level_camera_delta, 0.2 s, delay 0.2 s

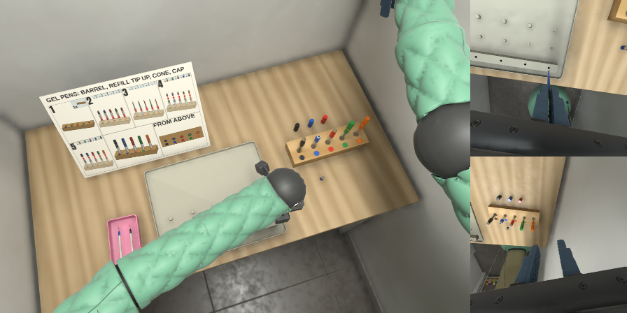R 381 654 655, 19 95 -24, 78 0 63, 30. L 98 882 196, 0 100 0, 97 0 22, 4. Base. Camera 1068, 0 93 37, 100 0 0

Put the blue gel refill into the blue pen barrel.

R500501501 L502497504500499500496 B500500500
